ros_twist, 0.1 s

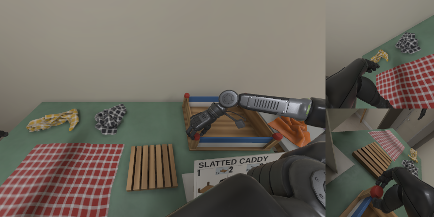R 281 -320 125, 0 0 -100, 17 99 0, 32, tips 15 23 124, 24 70 125, 5 70 125, -10 43 56, -22 42 51. L 399 338 314, 1 0 -100, -98 17 -1, 96, tips 15 12 123, 21 -106 124, 4 -106 125, -13 -107 122, -28 -104 102. Base. Head -25 45. Camera 63 -35 627, 64 -30 -71, -42 -91 0

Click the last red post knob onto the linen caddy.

right_twist: {linear: {x: 0.000, y: 0.000, z: 0.000}, angular: {x: 0.00, y: 0.00, z: 0.00}}
right_gripper: {position: 0.043}
right_thumb: {thumb_x: 0.000, thumb_y: -0.048, thumb_z: 0.000}
right_index: {index_x: 0.000, index_y: 0.046, index_z: 0.000}
right_middle: {middle_x: 0.005, middle_y: 0.055, middle_z: 0.000}
right_ring: {ring_x: 0.001, ring_y: -0.017, ring_z: 0.021}
right_little: {little_x: -0.004, little_y: -0.010, little_z: 0.026}
left_twist: {linear: {x: 0.000, y: 0.000, z: 0.000}, angular: {x: 0.00, y: 0.00, z: 0.00}}
left_gripper: {position: 0.096}
left_thumb: {thumb_x: 0.000, thumb_y: 0.000, thumb_z: 0.000}
left_index: {index_x: 0.000, index_y: 0.000, index_z: 0.000}
left_middle: {middle_x: 0.000, middle_y: 0.000, middle_z: 0.000}
left_ring: {ring_x: 0.000, ring_y: 0.000, ring_z: 0.000}
left_little: {little_x: 0.000, little_y: 0.000, little_z: 0.000}
cmd_vel: {linear: {x: 0.000, y: 0.000}, angular: {z: 0.00}}
head: {pan: 0.00, tilt: 0.00}
